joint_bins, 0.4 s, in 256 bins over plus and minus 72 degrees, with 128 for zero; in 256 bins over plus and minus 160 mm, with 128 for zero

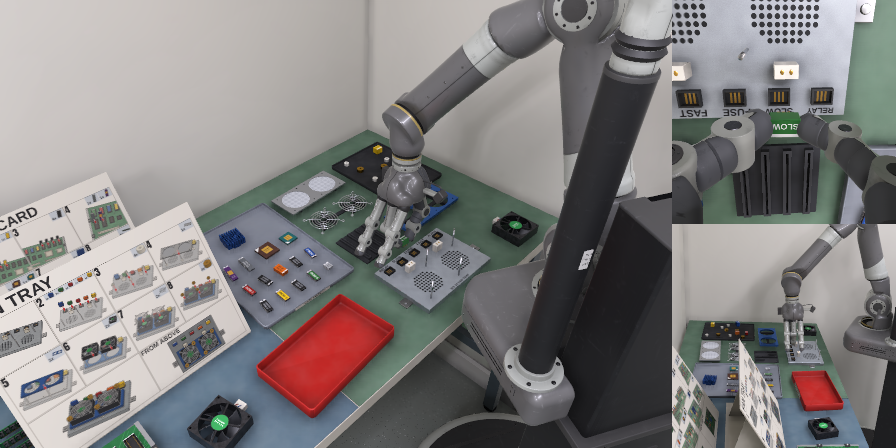R joints -10 12 21 128 -14 53 -100, 379 199 94, -11 2 -99, -43 90 7, 15, tips 0 -20 175, 30 106 172, 0 19 177, -30 106 172. Torso joints 737. Base. Camera -482 576 885, 75 -19 -63, -27 -96 -3

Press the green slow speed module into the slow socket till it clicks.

128 130 128 128 128 125 128 1 128 128 128 128 128 128 128 128 128 128 128 128 128 128 128 128
